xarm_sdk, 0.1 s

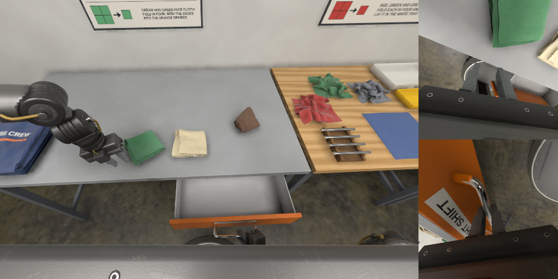R 218 -119 724, 55 37 -75, -79 -4 -61, 12. L 428 321 927, 5 -16 -99, 30 -94 17, 33. Base. Head 0 54. Camera 124 1 1486, 58 0 -81, 0 -100 0
right.set_servo_cartesian([218.5, -118.9, 724.3, -141.0, 15.7, -74.5])
right.set_gripper_position(92)
left.set_servo_cartesian([428.0, 320.7, 926.8, 170.3, 0.3, 17.4])
left.set_gripper_position(253)
base.move(0.0, 0.0, 0.0)
head.move(0.1, 54.4)

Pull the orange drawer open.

right.set_servo_cartesian([210.6, -119.9, 724.2, -141.2, 15.9, -74.6])
right.set_gripper_position(61)
left.set_servo_cartesian([427.6, 320.4, 927.4, 170.3, 0.2, 17.4])
base.move(0.1, 0.0, 0.0)
